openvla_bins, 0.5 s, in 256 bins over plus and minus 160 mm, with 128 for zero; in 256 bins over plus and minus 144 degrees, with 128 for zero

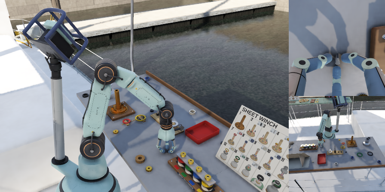R 121 288 1366, 5 87 49, -14 49 -86, 22, tips 0 -19 146, 16 9 147, -16 9 147. Base. Camera 941, -5 -87 -49

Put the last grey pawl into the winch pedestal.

129 129 127 128 127 128 14 128 134 127 122 125 128 134 125 128 128 128 128
